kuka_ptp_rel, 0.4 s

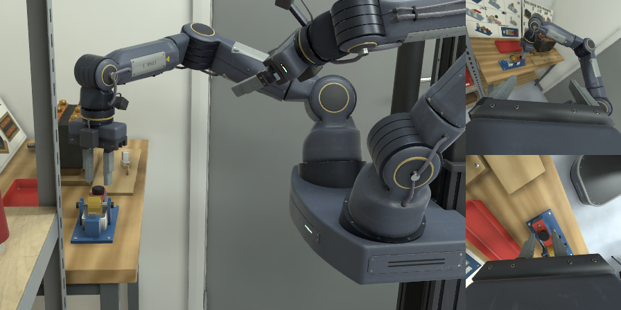R joints 10 66 54 64 113 -85 162, 597 -90 84, 1 0 -100, -87 49 -1, 33. L joints -5 -28 -8 125 39 58 125, 318 144 354, 47 -76 -45, -66 -64 40, 110. Torso joints 489. Base. Camera 569 1213 551, -18 -93 -30, -98 18 3

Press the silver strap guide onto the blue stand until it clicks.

R: PTP_REL {A1 12.35, A2 -8.02, A3 5.38, A4 15.55, A5 -3.87, A6 8.61, A7 -20.62}
R: GRIP(40.9)
